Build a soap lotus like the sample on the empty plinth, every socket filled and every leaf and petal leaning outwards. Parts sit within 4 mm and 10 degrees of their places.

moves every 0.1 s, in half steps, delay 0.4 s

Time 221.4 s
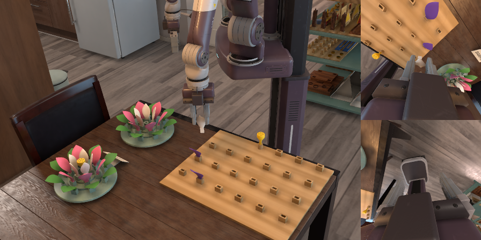C533 R481665659499600500500500600094e517550666 L495673524502600498400502500030e520556550

L411490586502456502500
L413492586502460502500
L418494582502466502500
L431504568502478502500
L451516547502488502500
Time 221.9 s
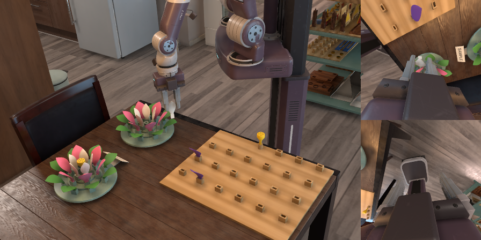C533 R481665659499600500500500600094e517550666 L474671544501600498407501464030e509557562

L475522526502494502500
L493518511
L500510502
hold
L502500500
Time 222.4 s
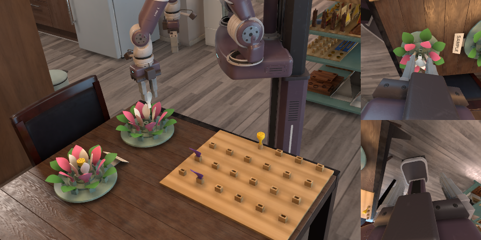C533 R481665659499600500500500600094e517550666 L456673561501600499417500444030e499562569

hold
hold
hold
L502508500500500502500
L502522500
L502540498498498502500
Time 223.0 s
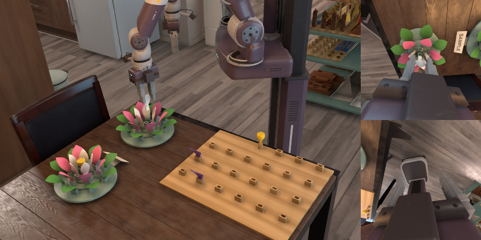C533 R481665659499600500500500600094e517550666 L455674561501600499417500444030e498563569

L500550498
L502550500500500502500
L502542500
L502528500
L502516500
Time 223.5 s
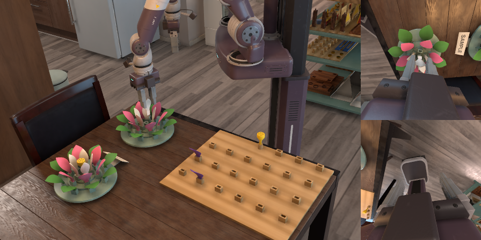C533 R481665659499600500500500600094e517550666 L455684561500600498418499443030e494567568

L502506500
hold
hold
L502502502
L502506500
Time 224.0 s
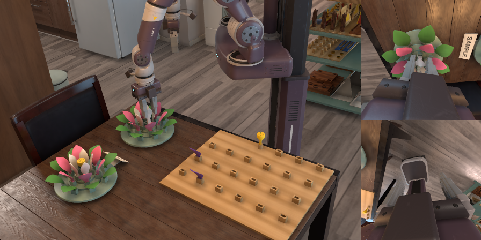C533 R481665659499600500500500600094e517550666 L455690561499600499418499443030e490572567

L502510500
L502512500
L502514500
L502516500
L502514500
L502508502
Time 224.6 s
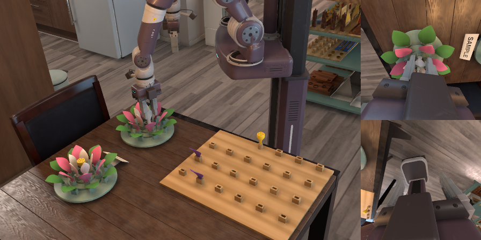C533 R481665659499600500500500600094e517550666 L455692561499600499418499443030e489574567

L502504502
L502500500
L502498500
hold
L502498500500498500510
